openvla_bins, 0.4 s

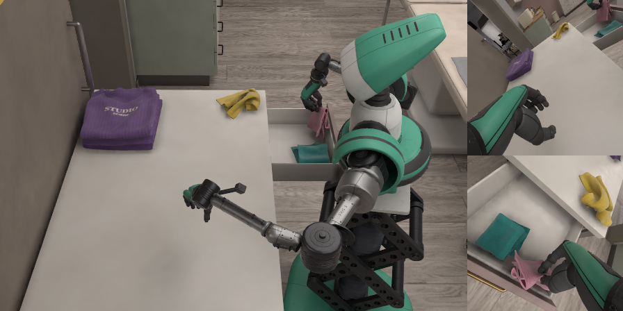R 350 -197 2202, 47 66 58, -88 34 32, 2, tips 6 33 124, 21 47 125, 9 54 126, -13 48 122, -27 48 109. L -89 169 1582, -1 72 69, 27 67 -69, 41, tips 15 -19 124, 21 -75 125, 4 -75 125, -13 -75 122, -27 -77 109. Base. Camera 2139, 1 -74 -67

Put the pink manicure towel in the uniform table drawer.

126 148 146 127 135 120 0 128 128 128 128 128 128 128 128 128 128 128 128 128 128 128 128 128 128 128 128 128 109 128 128 128 128 128 128 128 128 128 128 128 128 128 128 128 128 128 128
